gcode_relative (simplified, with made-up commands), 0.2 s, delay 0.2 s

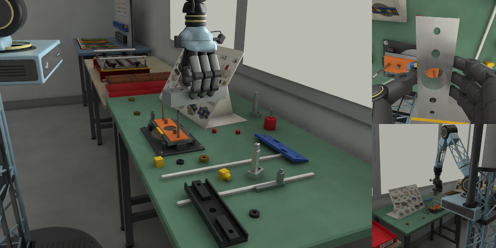R 594 -130 186, 1 -2 -100, 28 -96 3, 52, tips 0 -38 175, 30 37 178, 0 37 178, -30 37 178. Base. Camera 371 -1009 423, 20 91 -36, 98 -21 1

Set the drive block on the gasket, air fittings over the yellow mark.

G91 G1 X-10.7 Y8.8 Z0.6 A0.6 B0.3 C14.5 S37.2
